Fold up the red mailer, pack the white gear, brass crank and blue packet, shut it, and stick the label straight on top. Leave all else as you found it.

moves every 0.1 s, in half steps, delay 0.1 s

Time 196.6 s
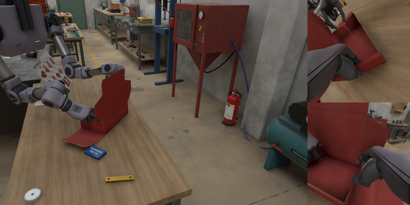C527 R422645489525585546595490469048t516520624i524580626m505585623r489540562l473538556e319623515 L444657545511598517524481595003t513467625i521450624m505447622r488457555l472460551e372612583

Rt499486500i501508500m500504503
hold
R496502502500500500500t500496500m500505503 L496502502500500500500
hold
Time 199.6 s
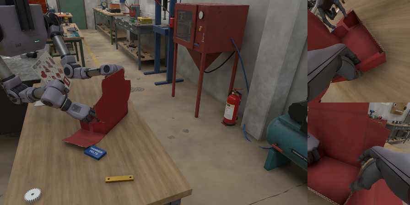C527 R422645489524586546595490469067t515505625i524588626m505587625r489540566l473538559e319623515 L444657545513597519524479595003t512468625i521451623m505448621r488457555l472460551e371612582

Rm500511502
hold
Rt500499500i500501500m500512502
R494524505504500514500t500496500i500505500m500517501 L499530503
R491524504505500515500t500492500i501508500m500522501 L499526503
R491522504506500517500t500491500i501508500m500525500 L499522503
R491522504506498517500m500526499 L499516503
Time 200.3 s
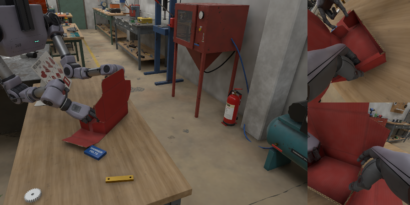C527 R421644489522586546595492469078t515499625i525595626m505591625r489540566l473538559e320623515 L444657545512597519524479595003t513468625i521451623m505448622r488457555l472460551e372612582

R492520506508498516500m500526499
R493520503508498516500m500525498 L498516501
R493518503507500519500 L495516504
R492516506507500519500m500504500
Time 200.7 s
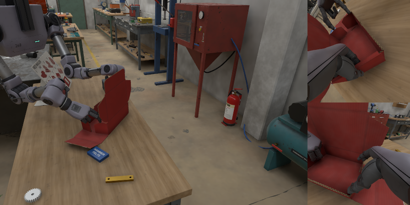C527 R420644489517586549595498469095t515495625i525598626m505613624r489540566l473538559e321623514 L444657544512597519524479595003t513467625i521450624m505448622r488457555l472460551e372612582

Rt500504501i500498501m500497502
R494518505t500516502i499492501m500485503r500500498l500500498
Rt501528501i499487501m500478503r500500497
Rt501526500i499487501m500477503r500500497l500500497
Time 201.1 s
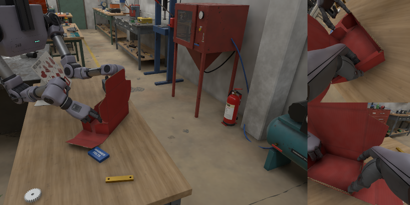C527 R420644489515586550595502469082t515505626i525593627m505613623r489540565l473538558e323622514 L444657544512597519523479595003t513467625i521449624m505448622r488457555l472460551e372612582

Rt501517498m500478502r500500497
Rt499488498i500500499m500477501r500500503l500500502
Rt499480498i501505498m500481500l500500503
Rt499478499i501509498m500495500
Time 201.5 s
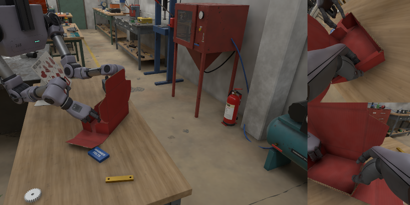C527 R419646490513585550595504469053t516518625i524584627m505588625r489540564l473538558e323622514 L444657544512597519523479595003t512467625i521449624m505448622r488457555l472460551e372612582

Rt500485499i501510499m500509500
Rt500489500i501510500m500514500
Rt500493500m500510500
Rt500495500
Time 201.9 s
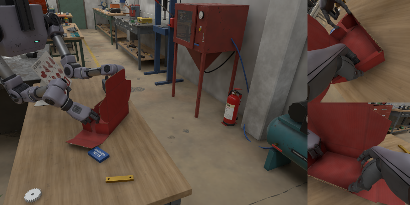C527 R420646490511585551595506469082t515499625i525597625m505595625r489540566l473538559e323622514 L444657544512597519523479595003t512467625i521449624m505448622r488457555l472460551e372612582

Rt500495499
Rt500494499
hold
Rt500493499
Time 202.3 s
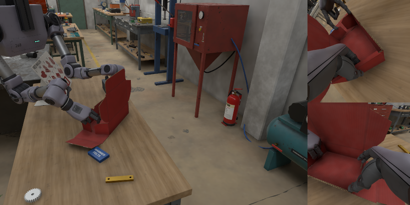C527 R420646490511585551595506469085t515498625i525598625m505598625r489540566l473538559e323622514 L444657544512597519523479595003t512467625i521449624m505448622r488457555l472460551e372612582

Rt499493499
Rt499493498
Rt499493498
Rm500499500
R496490502t499500500i500496500m500496500
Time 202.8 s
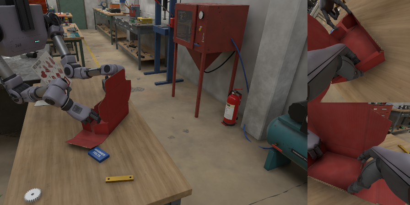C527 R420646490511585551595506469086t516497625i525598625m505598625r489540566l473538559e323622514 L444657544512597519524479595003t512467625i521449624m505447622r488457555l472460551e372612582

R496472502t499505500i499493500m500492500
R498466501495488498500t500509500i499490500m500490500
R503474501487474495500t500511500i499490500m500489500
R503484501476458491500t500510500i499490500m500489500
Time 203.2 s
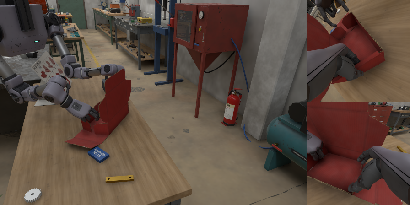C527 R420641490509587549596504474070t515503625i524589626m505588625r489540566l473538559e326621512 L444657544512598519524479595003t512467625i521449624m505447622r488457555l472460551e372612582

R500490500470446488500t500510500i499490500m500489500
R498496501469442486500t500510500i499490500m500495500
R497498499470440483500t500508500i500495500m500495500
R496504500470438483500t500502500i500497500
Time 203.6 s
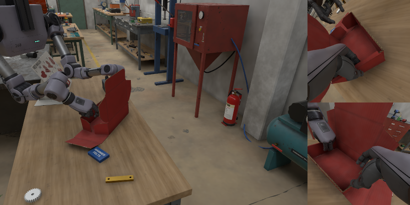C527 R420639489502595532599494512046t515515625i523576626m505577625r489540566l473538559e330619509 L444657544512597519524479595003t512467625i521449624m505447622r488457555l472460551e372612582

R497506499472438482500m500499500
R496508502474438481500t501511498i499493499m500495499r500500499l500500499
R496508500475438481500t500502500i500499500m500499500r500499500l500500501
R495512503477436480500
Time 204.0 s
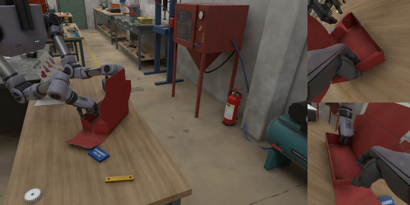C527 R420640488505599513583489555035t515522624i523572625m505573625r489540566l473538559e333617505 L444657544512597519524479595003t512467625i521449624m505447622r488457555l472460551e372612582

R496514502481436478500r500500501l500500501
R497526504488452484500t500499500m500501500
R496538502493474490500
R496548502
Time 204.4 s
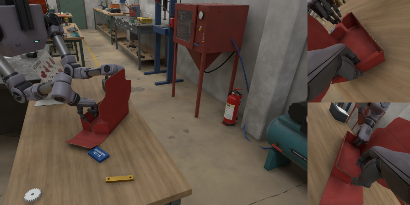C527 R420644488514599505554488583039t515519625i523574626m505574625r489540566l473538560e335615503 L444657544512597519524479595003t512467625i521449624m505447622r488457555l472460551e372612582

R496554500499498498500
R496552502
R496546502
R496536502
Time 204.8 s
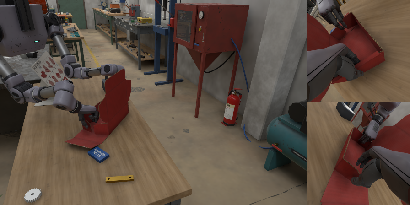C527 R420654488516599504552488584039t515520624i523574626m505574625r489540567l473538560e333616503 L444657544512597519524479595003t512467625i521449624m505447622r488457555l472460551e372612582

R496530500
R496522502
hold
hold
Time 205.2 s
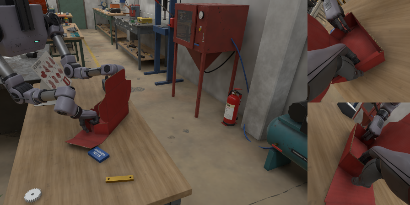C527 R420660488515599504553488584039t515520624i523574626m505574625r489540567l473538560e333616503 L444657544512597519524479595003t512467625i521449624m505447622r488457555l472460551e372612582

hold
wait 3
R495502503
hold
hold
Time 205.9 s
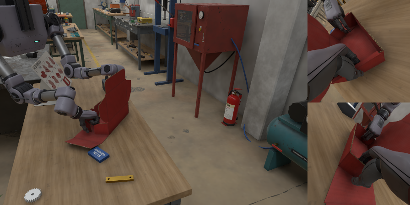C527 R420659488516599504553488584039t515520624i523574626m505574625r489540567l473538560e333617503 L444657544512597519524479595003t512467625i521449624m505447622r488457555l472460551e372612582

hold
Rt500503500i500497500m500498500
Rt500506500i499494500m500495500
R496500500
Rt500505500i499494500m500495500
Rt500504500i499494500m500495500
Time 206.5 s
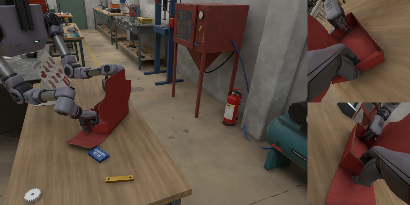C527 R420659488516599504553488584029t515525624i522568626m505570625r489540567l473538560e332617503 L444657544512597519524479595003t512467625i521449624m505447622r488457555l472460551e372612582

R496502502t500504500i499494500m500495500
Rt500505500i499494500m500495500
Rt500505500i499494500m500495500
Rt500505500i499494500m500495500
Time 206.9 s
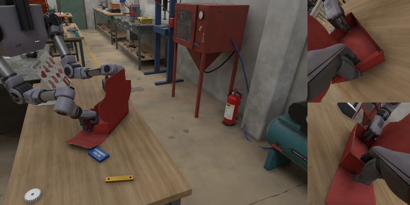C527 R420659488516599504553488584017t515530625i522561626m505563625r489540567l473538560e332617503 L444657544512597519524479595003t512467625i521449624m505447622r488457555l472460551e372612582

Rt500505500i499493500m500495500
R496502502t500505500i499493500m500495500
Rt500505500m500495500
Rt500506500m500495500
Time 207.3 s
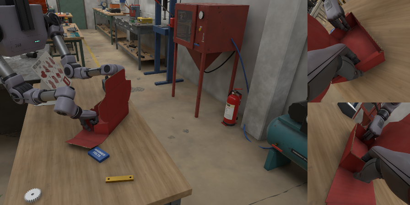C527 R420659488516599504553488584004t515536625i521553626m505557625r489540567l473538560e332617503 L444657544512597519524479595003t512467625i521449624m505447622r488457555l472460551e372612582

Rt500504500i500498499m500495500
Rt501510496i499492497m500496498r500500499l500500499
Rt503524489i499485494m500490494r500500497l500500497
Rt505536480i498479490m500484489
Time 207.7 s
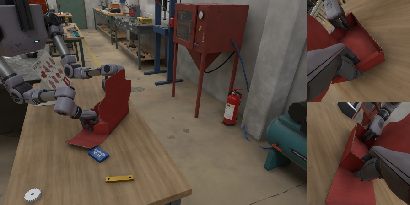C527 R420660488516599504553488584000t515538624i521551626m505553625r489540565l473538559e332617503 L444657544512597519524479595003t512467625i521449624m505447622r488457555l472460551e372612582

Rt506537479i498478489r500500497l500500497
Ri498478489m500484490r500500497l500500498
R496500502r500500497l500500498
Rr500500497l500500498
Rr500500497l500500498
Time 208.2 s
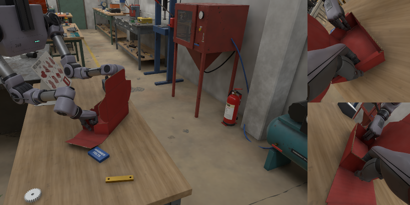C527 R420660488516599504552488584000t514540624i521550626m505553625r489540561l473538555e332617503 L444657544512597519524479595003t512467625i521449624m505447622r488457555l472460551e372612582

R495500503
Rr500501497l500501498
hold
R495500503
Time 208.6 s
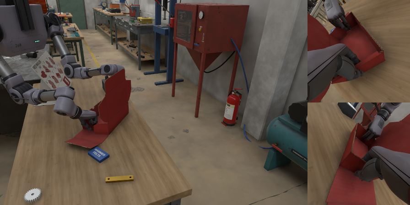C527 R420660488516599504552488584000t514540624i521550626m505553625r488541557l473538553e332617503 L444657544512598519524479595003t512467625i521449624m505447622r488457555l472460551e372612582

Rt508536480r500501499l500501499
hold
R495500503
hold
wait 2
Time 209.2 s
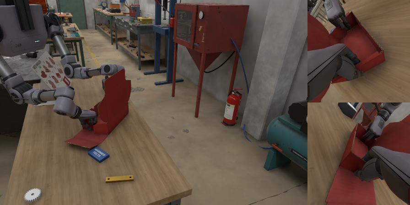C527 R419660489516599504552488584000t514540624i521550626m505553625r488542556l472540552e332617503 L444657544512597519524479595003t512467625i521450624m505447622r488457555l472460551e372612582

R496502502
R497506504
R499510503
R501514502
R500518500
R500520500
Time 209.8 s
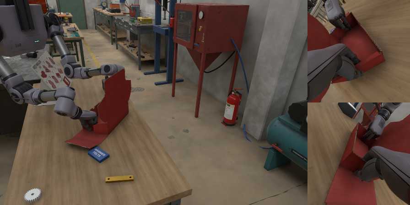C527 R420661489515599504552488584000t515540624i521550625m505553625r488542556l472540552e332617503 L444657544512597519524479595003t512467625i521450624m505447622r488457555l472460551e372611582

R500520500
R499518503
Rt505536480r500501500l500501499
hold
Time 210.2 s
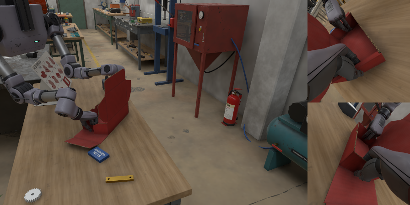C527 R420661489514599505552488584000t515540624i521550625m505553625r488543556l472540551e333616503 L444657544512597519524479595003t512467625i521450624m505447622r488457555l472460551e372611582

hold
R495518498498508496500
R493518494497516493500
R490518494496520491500
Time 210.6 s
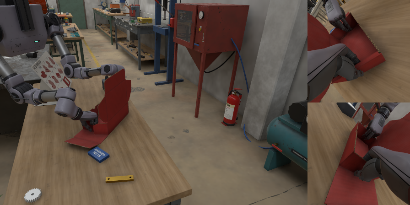C527 R420661488516599504556488582000t515540624i521550626m505553625r488543556l472540551e331617504 L444657544512597519524479595003t512467625i521450624m505447622r488457555l472460551e372612582

R490518494494518492500
hold
hold
R495520503498502496500
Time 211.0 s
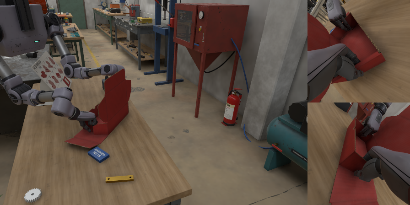C527 R419661487518598502562488577000t515540624i521550626m505553625r488544556l472540551e328619505 L444657544512597519524479595003t512467625i521449624m505447622r488457555l472460551e372612582

hold
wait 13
Rt507536480m500483490l501498504
Rt505531485i499483492l500499505
Rl500499505
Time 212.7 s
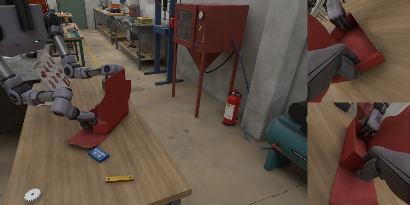C527 R419661487518598502563487577000t516540624i521550626m505553625r488544556l473539553e328619505 L444657544512597519524479595003t512467625i521450624m505447622r488457555l472460551e372612582

Rl500498504
hold
Rl501498503
Rl501498503
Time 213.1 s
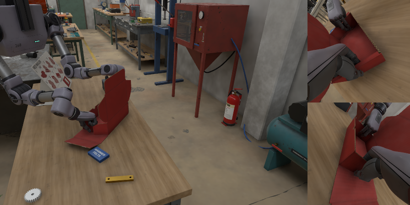C527 R420661487518598502562487577000t516539624i521550625m505553625r488544556l473536560e328619505 L444657544512597519524479595003t512467625i521449624m505447622r488457555l472460551e372612582

hold
hold
hold
hold
hold
hold
hold
hold
hold
hold
hold
hold
hold
hold
hold
hold
hold
hold
hold
hold
hold
hold
hold
hold
hold
hold
hold
hold
hold
hold
hold
hold
hold
hold
hold
hold
hold
hold
R492518502
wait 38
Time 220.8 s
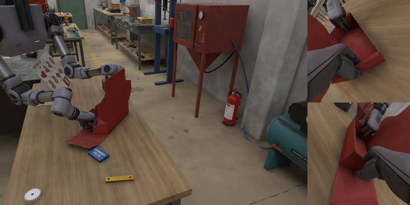C527 R419661487518598502563487577000t516539624i521550625m505553625r488544556l473535561e328619505 L444657544512597519524479595003t512467625i521449624m505447622r488457555l472460551e372612582

hold
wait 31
L494510505497512495500t508456478i499516492m500512494
L494506505492522488500t507461482i499513494m500509496
L494504505486520484500t506464485i499512495m500507497
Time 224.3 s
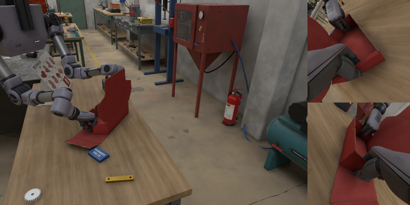C527 R419661487518598502563487577000t516539624i521550625m505553625r488544556l473535561e328619505 L444657545517597515530481594003t513466625i521448624m505448623r488457555l472460551e371613583

L493504503480514481500t505467487i499511496m500506497
L494506505477508480500t504469488
L491506504473506480500t504471489i499511495m500506497
L491504504471502481500t503473490i499513495
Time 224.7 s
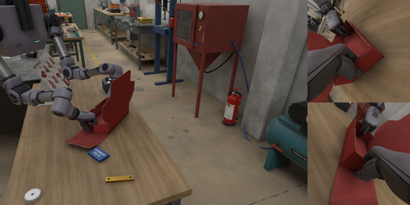C527 R419661487518598502563487577000t516539624i521550625m505553625r488544556l473535561e328619505 L444657545530595498534491594004t513465625i521447625m505447624r488457555l472460551e365618589

L492504506468502484500t503474490i499512495
L494504505468502493500m500506496
L495504504469500499500
L496506502480500500500t504475491i499511495
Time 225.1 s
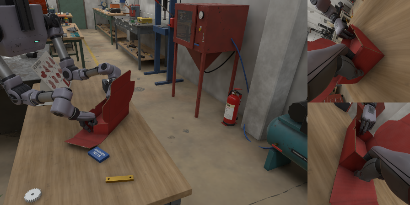C527 R419661487518598502563487577000t515539624i521550625m505553625r488544556l473535561e328619505 L444657545536591478534510594004t513466625i521447625m505446624r488456556l472460551e362622600

L496510500
L496514500
L496518500t503475491
L494522501
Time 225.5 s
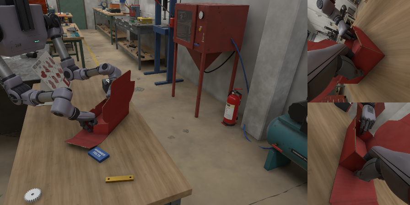C527 R419661487518598502563487577000t516539624i521550625m505553625r488544556l473535561e328619505 L444657545536590475534512593004t513466625i521447625m505446623r488456556l472460551e361622601

L494524501t504474490i499509496m500505497
L494526501
L494526501497500504500
hold
hold
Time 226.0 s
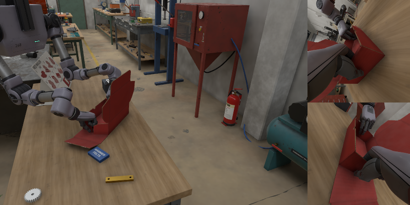C527 R420661487518598502563487577000t516539624i521550625m505553625r488544556l473535561e328619505 L444657545537590475534512593005t513466625i521448625m505446623r488456556l472460551e361623601

hold
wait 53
L494528501
L494532501499502503500t506463484i499514494m500510495r500501501l500500501
L494534501501500502500t508452473i498520490m500515491
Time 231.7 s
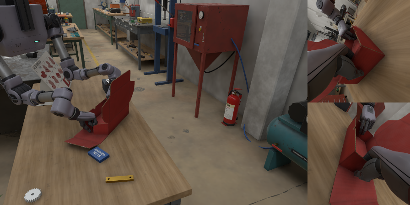C527 R420661487518598502563487577000t515539624i521550625m505553625r488544556l473535561e328619505 L444657545537589475534512593004t513466625i521448625m505446623r488456556l472460551e361623601

L494536501502500504500t509452472i498521489m500516490
R492518502 L494538501r500501500
L494538501502502504500l500500499
hold
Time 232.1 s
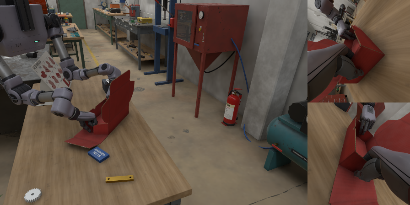C527 R420661487518598502563487577000t516539624i521550625m505553625r488544556l473535561e328619505 L445657545538589477534510593003t513465625i521447625m505446623r488456556l472460551e361622600

hold
hold
L493538499498500505500
hold
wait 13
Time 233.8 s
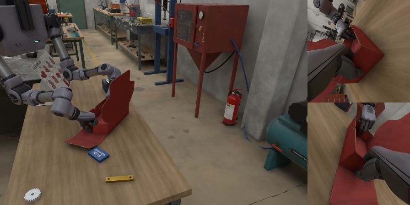C527 R420661487518598502563487577000t515539624i521550625m505553625r488544556l473535561e328619505 L445657545538590477534509594003t513465625i521447625m505446623r488456555l472460550e360622600

hold
hold
hold
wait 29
L494542501
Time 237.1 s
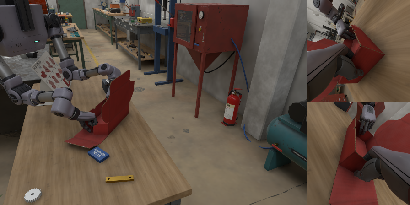C527 R420661487518598502563487577000t515539624i521550625m505553625r488544556l473535561e328619505 L445657545538590477534509594003t513465625i521447625m505446623r488456555l472460550e361622600

L493548499500502504500
L493552499
L493554499
L491556500
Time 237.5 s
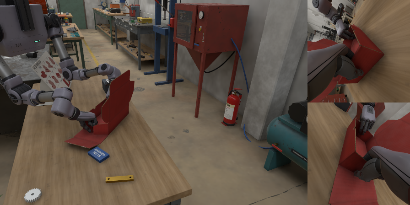C527 R420661487518598502563487577000t515539624i521550625m505553625r488544556l473535561e328619505 L445657545539589478534509594003t513465625i521447625m505446623r488456555l472460550e360622599

R494502501500500500500 L494502501500500500500
hold
hold
Rl501498503
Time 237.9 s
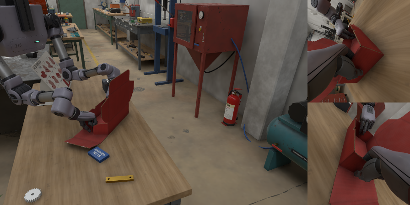C527 R419661487517599502562487577000t515539624i521550625m505553625r488544556l473535561e329619505 L444657545539589479534508594003t512464625i521447625m505446624r488457556l472460550e360623599

R500504500
Rl501498503
Rl501498503
Rl500498503
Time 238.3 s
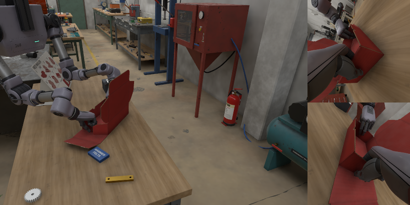C527 R419661487517598502562487577000t515539624i521550625m505553625r488544556l474532565e328619505 L444657545539589478534508594003t512464625i521447625m505446624r488457556l472460550e360622599

R500506500l500498503
R500510500
R500514500
R500518500
R498520501l500500503
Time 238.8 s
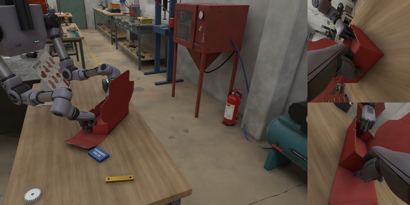C527 R419661487518598502562487577000t515539624i521550625m505553625r488544556l475530568e328619505 L444657545539589478534508594003t512464625i521447625m505446624r488457556l472460550e360622599

hold
hold
R498518505499494498500 Lt505472489i499513495m500510495
R500518509499486498500 Lt500497500i500501500m500501500
R501516511499482498500 Lt500501500i500499500m500499500
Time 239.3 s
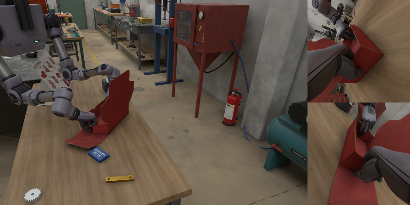C527 R420661488517598503559487580000t515539624i521550625m505553625r488544556l475530570e330618504 L444657545539589478534508594005t512465625i521446625m505445624r488457556l472460550e360622599

R499516512499482498500
R499516512499482498500 L498502501t500499499i500499499m500499499
R499514512499484498500 Lt500499500i500499500m500499500r500500501
R498514510499490498500 Lt500503499i500496500m500496500r500499501
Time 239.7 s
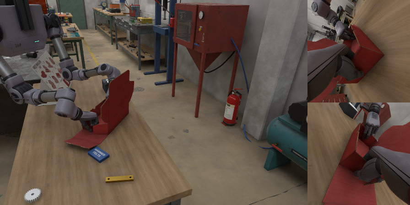C527 R420661489516599505548487587000t515539624i521550625m505553625r488544556l475530570e333616503 L444657545539589478534509594009t512468625i521445625m505444624r488457555l472460550e360622599

L497498504t502506499i501491500m500491501r500501505l500502504
L497482504t503509498i501489500m500488501l501503505
L495462504t502509499i501488500m500487501r500502507l501502506
L498440505t501509500i501488500m500488500r500501506l500501505
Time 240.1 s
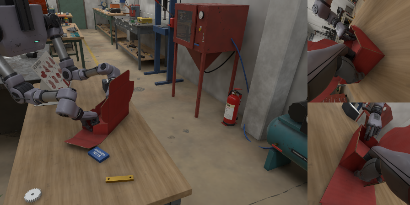C527 R420661490516599505547487587000t515539624i521550625m505553625r488544556l475530570e334616502 L444653545539589477534509594029t514476624i522433625m505431625r488458561l473463556e360622599

L497434504501500502500t500507501i501491501m500491501r500501505
L499438483502500510500i501495500r500501503l500500502
L497452457506500522500i500498500m500499500r500501501
L493472439514502540500t501500500
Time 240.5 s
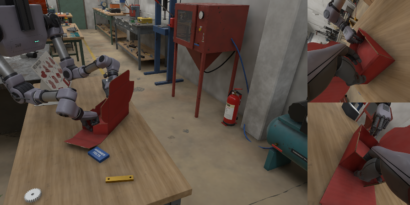C527 R420661490516599505547487587000t515539624i521550625m505553625r488544556l475530570e334616502 L443642542533592479534509594045t514483624i523424625m505423626r489460566l473463559e365619594

L485490434525502552500m500501500
L477506447527502547500
L473518462520502533500
L480530481511502519500
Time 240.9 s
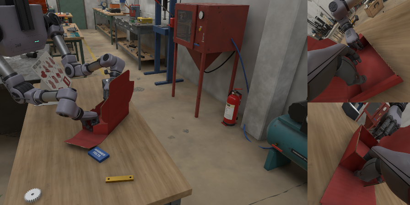C527 R420661490516599505547487587000t515539624i521550625m505553625r488544556l475530570e334616503 L438642531502600495533504594044t515483624i523424625m505424625r489460566l473463559e374609580

L491536495
L496538502
L497540504
L499540503
